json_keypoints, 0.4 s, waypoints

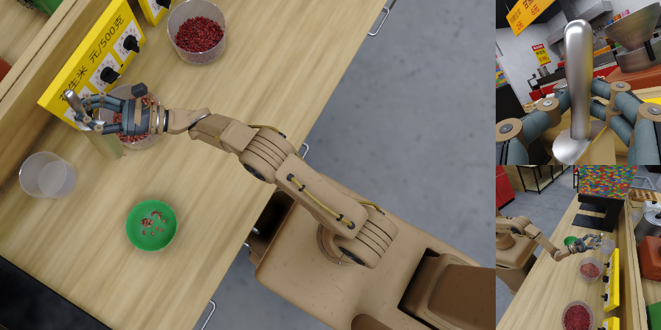R 629 73 1119, 83 48 29, 56 -74 -36, 10, tips 0 -11 120, 10 15 122, -10 11 121. Camera 236 118 1842, 9 -16 -98, -86 -51 0
{"arm": {"points": [529.6, 14.5, 1084.0, 620.4, 83.6, 1124.0, 637.1, 61.6, 1113.2], "thumb": [0.0, -11.1, 120.3], "index": [9.7, 14.5, 122.1], "middle": [-9.7, 11.4, 120.9]}}

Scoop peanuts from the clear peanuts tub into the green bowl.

{"arm": {"points": [535.5, 14.5, 1074.4, 627.8, 78.1, 1118.4, 638.7, 61.8, 1114.6], "thumb": [0.0, 11.4, 107.4], "index": [9.7, -7.4, 111.6], "middle": [-9.7, -6.9, 111.1]}}
